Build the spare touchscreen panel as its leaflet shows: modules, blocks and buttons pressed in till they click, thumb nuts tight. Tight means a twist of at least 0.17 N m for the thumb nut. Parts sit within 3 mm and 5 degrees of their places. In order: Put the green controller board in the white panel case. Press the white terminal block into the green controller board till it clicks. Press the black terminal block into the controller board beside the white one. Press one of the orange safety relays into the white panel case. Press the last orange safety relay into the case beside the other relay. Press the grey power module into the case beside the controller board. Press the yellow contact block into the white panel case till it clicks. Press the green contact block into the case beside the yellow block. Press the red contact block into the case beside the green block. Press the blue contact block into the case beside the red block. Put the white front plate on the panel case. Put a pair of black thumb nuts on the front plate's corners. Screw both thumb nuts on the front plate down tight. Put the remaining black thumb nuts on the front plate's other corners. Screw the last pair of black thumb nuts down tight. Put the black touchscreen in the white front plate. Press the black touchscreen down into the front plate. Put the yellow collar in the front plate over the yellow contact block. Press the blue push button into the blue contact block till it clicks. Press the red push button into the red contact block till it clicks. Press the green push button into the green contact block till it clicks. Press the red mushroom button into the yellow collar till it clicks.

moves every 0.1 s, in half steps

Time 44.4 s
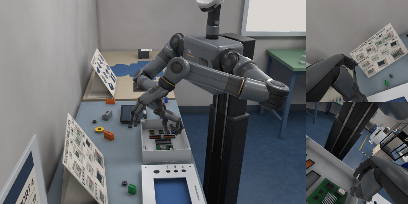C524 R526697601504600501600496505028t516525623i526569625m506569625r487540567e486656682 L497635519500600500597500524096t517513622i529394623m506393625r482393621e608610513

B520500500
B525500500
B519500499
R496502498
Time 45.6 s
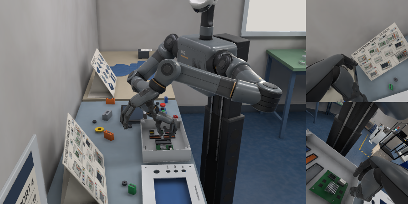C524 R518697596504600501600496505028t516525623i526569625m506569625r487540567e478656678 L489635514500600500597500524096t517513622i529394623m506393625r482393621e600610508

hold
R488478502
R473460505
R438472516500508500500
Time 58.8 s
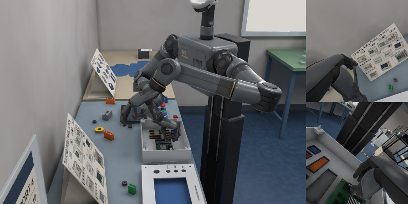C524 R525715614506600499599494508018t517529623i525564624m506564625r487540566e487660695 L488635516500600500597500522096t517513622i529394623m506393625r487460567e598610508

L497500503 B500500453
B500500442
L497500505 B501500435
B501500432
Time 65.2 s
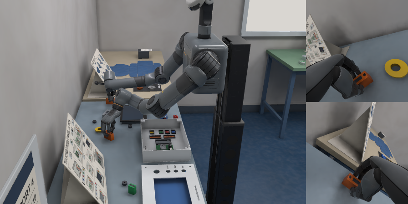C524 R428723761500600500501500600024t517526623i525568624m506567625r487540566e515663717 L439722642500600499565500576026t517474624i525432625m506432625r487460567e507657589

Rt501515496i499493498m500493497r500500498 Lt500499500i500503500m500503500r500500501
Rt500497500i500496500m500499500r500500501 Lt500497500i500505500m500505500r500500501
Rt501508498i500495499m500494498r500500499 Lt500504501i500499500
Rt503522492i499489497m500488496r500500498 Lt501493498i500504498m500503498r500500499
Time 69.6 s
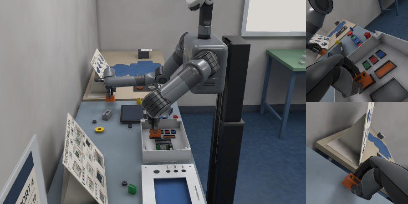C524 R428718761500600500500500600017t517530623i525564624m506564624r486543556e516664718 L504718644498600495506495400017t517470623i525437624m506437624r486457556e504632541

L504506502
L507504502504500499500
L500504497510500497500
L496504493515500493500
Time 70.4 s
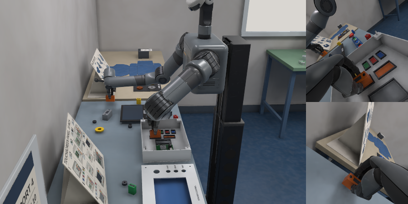C524 R428718761500600500500500600017t517530623i525564624m506564624r486543556e516664718 L504719644501600503505503400017t517470623i525437624m506437624r486457556e506633538

Lt504478492i499513495m500510496
L502506499t505466485i498519493m500515493
L500510500t506463483i498520492m500517492
L502516499i498521492
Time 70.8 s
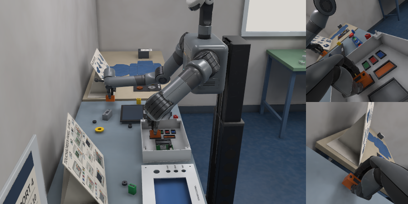C524 R428718761500600500500500600017t517530623i525564624m506564624r486543556e516664718 L504720644501600503505503400016t517469623i525437624m506437624r486457556e506634538

L502522499
L502524499
L499522498t505465484i498520492m500516493
Li499518493
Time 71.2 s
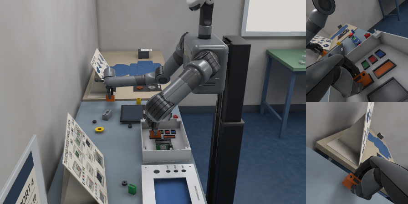C524 R428718761500600500500500600017t517530623i525564624m506564624r486543556e516664718 L504721644501600503505503400016t517470623i525438624m506438623r486457556e507635539

Lt504466485
L499510498
L500502497t504467486i499517494m500514494
L499496498
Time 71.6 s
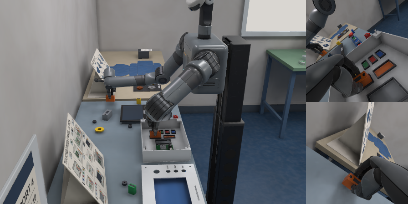C524 R428719761500600500500500600017t517530623i525564624m506564624r486543556e516664718 L504721644501600503506503400016t516470623i525437624m506437624r486457556e507634538

L499494498
L500494500t504469487i499517494
L500494500
Lt504471488i499516494
Lm500514493
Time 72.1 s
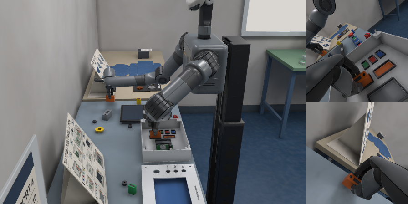C524 R428718761500600500501500600017t517530623i525564624m506564624r486543556e516664718 L504721643501600503506502400017t517470623i525437625m506437624r486457556e507634538

R503500497501496502500 Lt503478492i499512496m500510495
R509496482501486502500 L500496500t501492498i500504499m500504499
R519492463500474500500 L500498500t500501500i500499500m500499500
R531488443502458499500 Lt500501500i500499500m500499500
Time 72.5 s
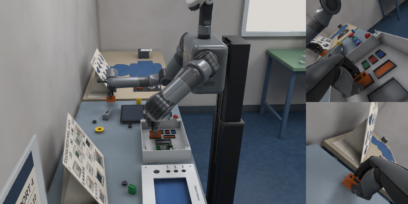C524 R430717756500600500485500599017t517530623i525564624m506564624r486543556e522667718 L504721644501600503505503400020t517472623i525436625m506436625r486457556e507634538

R539486428502446499500e591530515 Lt500501500i500498500m500498500
R542486423500442500500e592522519 L502490499t500501500i500498500m500498500
R543486420500440500500e589514519 L502480499t500505500i500495500m500495500r500501502
R541486421500440500500e581506518 L502468499r500501505e491472495
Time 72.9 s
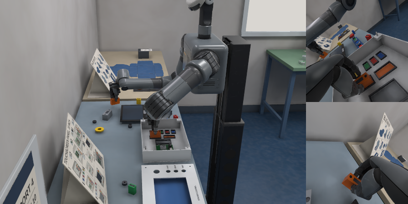C524 R440714738499600501444499583017t517530623i525564624m506564624r486543556e542672722 L504717643501600503506503400027t517475623i525432625m506432624r487458557e506633538

R541486421499440498500e573498522 L500452497t500503500r500501505
R541484421499440498500e567492524 L494424492r500501506
R541484421500440500500e562486527 L488406479500496500500r500501505
R541484421500440500500e553480532 L473424449500480500500r500501504
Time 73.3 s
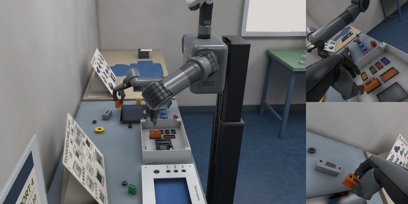C524 R449710721499600501413499549017t517530623i525564624m506564624r486543556e557671727 L502700640501600503509503400031t517477623i526430625m506430625r487460565e504620534

R541484418499440498500e545476535 L457452421500460500500
R541484418499440498500 L447478403499448498500r500500501
R540484420500440500500 L444496399499444498500r500500501
R541486421498440501500 L442504397497444500500
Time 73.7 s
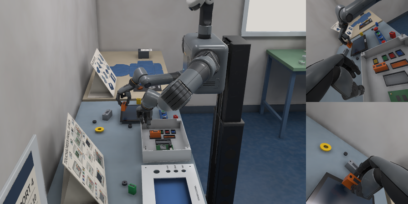C524 R458707703499600501400499506017t517530623i525564624m506564624r486543556e565665734 L491696619501600503546502411031t517477623i526430625m506430625r487460566e522613519

R539486423497440500500 L444504399497444500500
R539486423499440498500 L442502400498442501500
R539486423499440498500 L442502400498442501500
R538486421499440498500 L444502399497442500500
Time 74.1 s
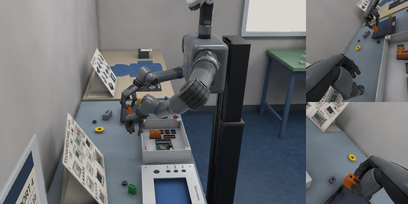C524 R467703685499600500408499461017t517530623i525564624m506564624r486543556e566658742 L478696596500600502580501439031t517477623i526430625m506430625r487460567e537610512

R538486421499440498500 L444502399497444500500e529480491
R538484421499440498500 L442502400497444500500e522480495
R539484423499440498500 L442500400497444500500e515484496
R539486423500440500500 L445500400498444501500
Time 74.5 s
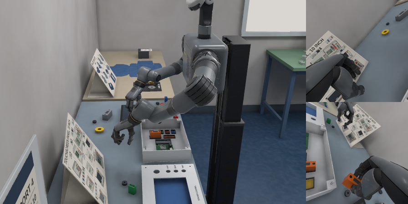C524 R476700668500600499435499424017t517530623i525564624m506564624r486543556e557652749 L465696574500600500598500479031t517477623i526430625m506430625r487460567e543605510

R538486421500440500500 L442498400498446501500
R538484421499440498500 L445500400499458498500
R538484421499440498500 L445500403499474498500
R538486421500440497500 L456500422498488501500
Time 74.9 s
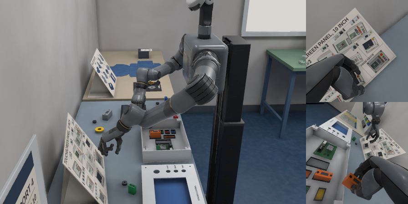C524 R486697650500600499476499403017t517530623i525564624m506564624r486543556e542651748 L453696552501600500600499506031t517477623i526430625m506430625r487460567e543604510

R538486421500440497500 L468500446
R538484421499440498500 L484500472
R537484422499442498500 L495500491
R530486439500454500500
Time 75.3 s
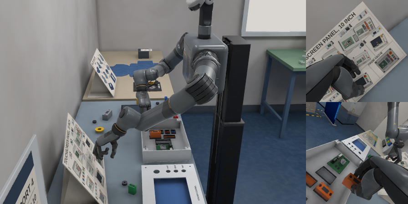C524 R494694633501600499520499402017t517530623i525564624m506564624r486543556e524654739 L450696547500600500600500507031t517477623i526430625m506430625r487460567e543603510

R521490456500468500500
R512496477500482497500
hold
R498500501500500500500
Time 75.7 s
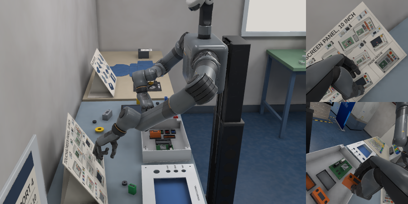C524 R497693629502600500531499405017t517530623i525564624m506564624r486543556e517655733 L450696547500600500600500506031t517477623i526430625m506430625r487460567e543603510

R498500501 L501498502
hold
B499500499
B491500490
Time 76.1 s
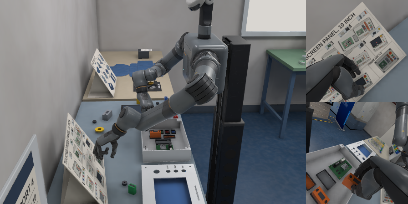C524 R497693629502600500530499405017t517530623i525564624m506564624r486543556e517655733 L450696547500600500600500506031t517477623i526430625m506430625r487460567e543603510

B476501475
L505496503 B462501459
R512494505 L511492507 B453502450
B450502448
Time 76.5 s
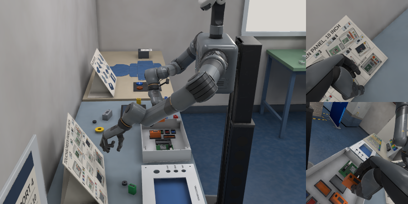C524 R514693639502600499518499402017t517530623i525564624m506564624r486543556e543655739 L457696564500600500600500493031t517477623i526430625m506430625r487460567e544604514

B455502453
B467501466
B482501483
L492506496
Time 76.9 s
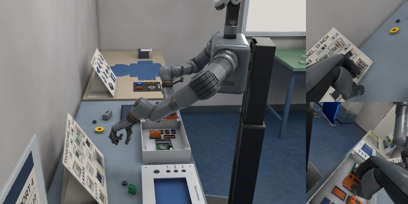C524 R527692645501600499509499400017t517530623i525564624m506564624r486543556e570655743 L464696575499600500599501484031t517477623i526430625m506430625r487460567e546604519

R492502499
hold
hold
hold
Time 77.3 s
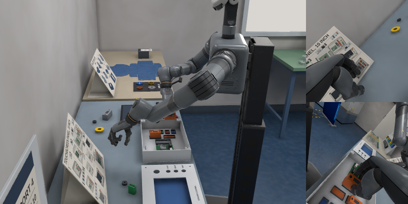C524 R526693645502600499510499400017t517530623i525564624m506564624r486543556e569655742 L463696574500600500599500485031t517477623i526430625m506430625r487460567e546603519

hold
hold
R497504500
R500524500
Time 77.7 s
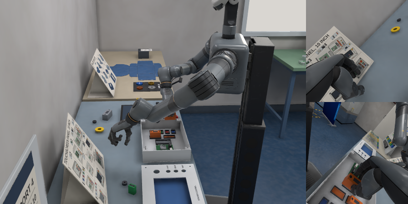C524 R526694645502600499510499400017t517530623i525564624m506564624r486543556e569655742 L463696575500600500599500485031t517477623i526430625m506430625r487460567e546603519

R502550499
R500580500
R499600498
R499590498
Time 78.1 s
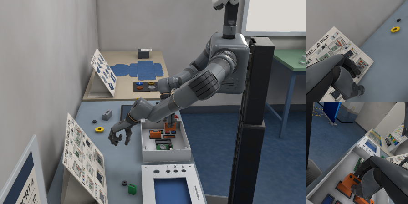C524 R526712644502600499510499400017t517530623i525564624m506564624r486543556e572658740 L464696575500600500599500485031t517477623i526430625m506430625r487460567e546603519

R498564501
R500532500
hold
hold
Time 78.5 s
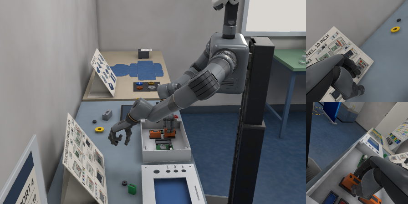C524 R526718644502600499510499400017t517530623i525564624m506564624r486543556e573660738 L464696575500600500599500485031t517477623i526430625m506430625r487460567e546603519

hold
R500500500504500505500
R502500499508500506500
R503500497508500506500 L502500499
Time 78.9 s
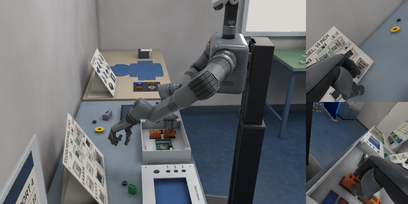C524 R526718644499600503510503400017t517530623i525564624m506564624r486543556e573661738 L463696575500600500599500485031t517477623i526430625m506430625r487460567e546603519

R502502496508500506500
R502506499
R500508500
R502506499
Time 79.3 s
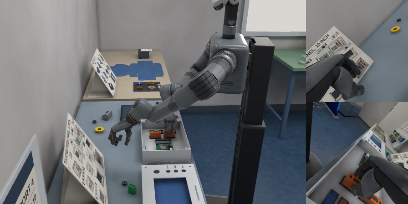C524 R526720644497600506509506401017t517530623i525564624m506564624r486543556e573661737 L464696574500600500599500485031t517477623i526430625m506430625r487460567e546603519

R503504497496502498500
R501504502491502495500
R496504508486500493500
R497504505489500493500
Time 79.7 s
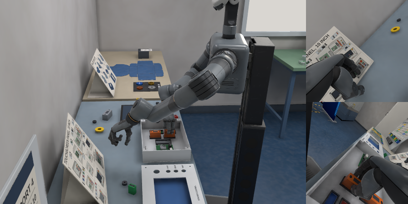C524 R526720644500600498509498400017t517530623i525564624m506564624r486543556e574661738 L464696574500600500599500485031t517477623i526430625m506430625r487460567e546603519

R500502503 L498500501
R500502500500500500500
R500502500
Rt504523492i499488496m500488495
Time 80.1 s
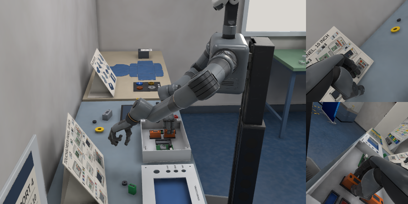C524 R526720644501600498509498400017t517530623i525564624m506564624r486543556e574661739 L463696575500600500599500485031t517477623i526430625m506430625r487460567e546603519

R501506502t505534485i499483494m500483492
R500510503t506535483i499482493m500482491
R500516503t506537483i498480493m500481491
R500520500
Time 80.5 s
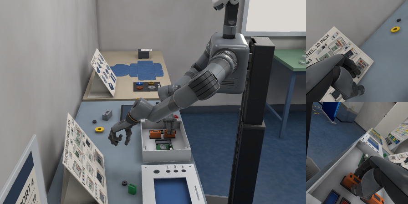C524 R526721644500600497509497400015t517531623i525564624m506563624r486543556e574661738 L464696575500600500599500485031t517477623i526430625m506430625r487460567e546603519

R501524502
R500524503t505535484
R501520502i499482493m500482492
R501518502t504533485i499483494m500483493 L499500498
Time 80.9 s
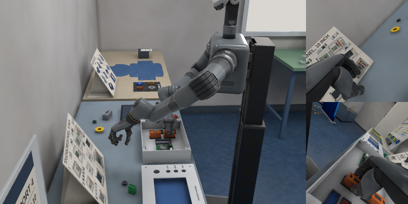C524 R526722644500600497509497400015t517531623i525563624m506563624r486543556e574661738 L464696575500600500599500485031t517477623i526430625m506430625r487460567e546603519

R501510502
R501500502
R501496502t504532486
R500494500t504531487i499484494m500484493
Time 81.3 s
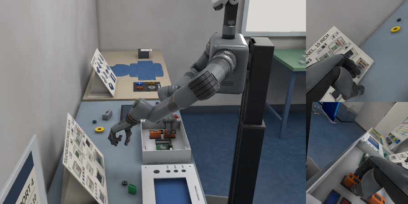C524 R526722644501600498509498400016t517531623i525564624m506563625r486543556e574661738 L463696574500600500599500485031t517477623i526430625m506430625r487460567e546603519

R501492502t504530487 L503498503
Rt504529488
Ri499485495m500485493
Rt504528489 L500500500
R500496500t502522492i499489496m500489495
Rt501507498i500496499m500496499
